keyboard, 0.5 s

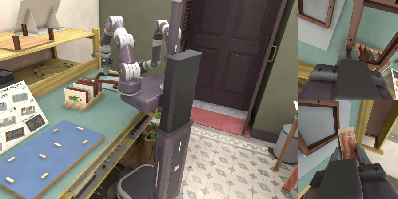R -97 640 1724, -80 46 37, -53 -84 -9, 51. L -275 605 1547, 1 100 -1, -10 -1 -100, 15. Base. Camera 786, 3 46 89, 100 -6 0

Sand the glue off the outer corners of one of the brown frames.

R> a32 r16 s137 k9 q36 j18 x10 L> a25 r5 s11 e25 x15
